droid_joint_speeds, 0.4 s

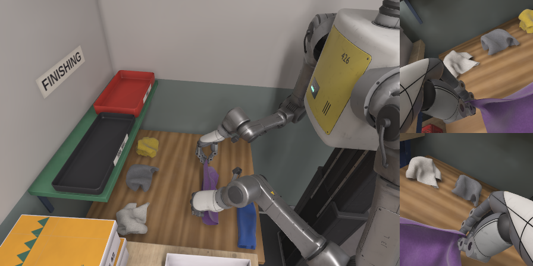R joints -7 16 -43 118 -12 -69 52, 430 -89 139, -1 21 -98, 100 -3 -2, 0, tips 18 45 132, 24 60 134, 6 60 134, -11 56 131. L joints -6 26 -44 120 -8 -66 57, 430 135 140, -1 -21 -98, -100 -3 2, 0, tips 18 -46 135, 27 -53 136, 6 -50 135, -11 -52 131. Torso joints 937. Base. Camera 437 574 885, 3 -75 -66, -100 -8 4

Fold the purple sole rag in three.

[-0.12, 0.01, -0.07, 0.20, -0.18, -0.06, 0.02, 1.00, 0.000, 0.000, 0.000, 0.000, 0.000, 0.000, 0.000, 0.000, 0.000, 0.000, 0.000, 0.000, -0.13, 0.01, -0.03, 0.20, -0.16, -0.06, 0.02, 1.00, 0.000, 0.000, 0.000, 0.000, 0.000, 0.000, 0.000, 0.000, 0.000, 0.000, 0.000, 0.000, 0.000, 0.000, 0.000, 0.000]
